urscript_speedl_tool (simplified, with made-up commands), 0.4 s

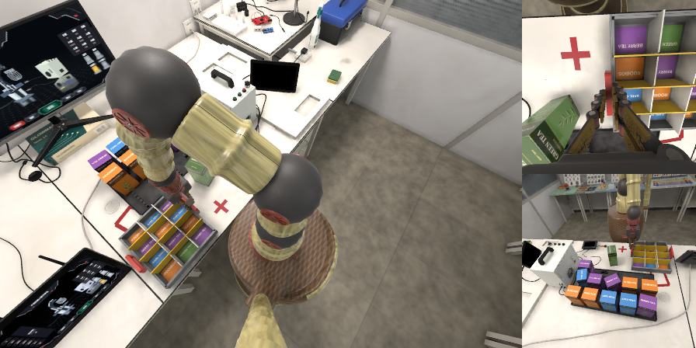R -303 846 287, -1 100 0, -61 -1 -79, 11. Base. Camera 955, 0 89 45, 100 0 0

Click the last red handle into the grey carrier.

speedl(in_tool([0.000, 0.000, 0.023, 0.00, 0.00, 0.00]), a=5)
rq_move(255)
set_base([0.000, 0.000, 0.000])
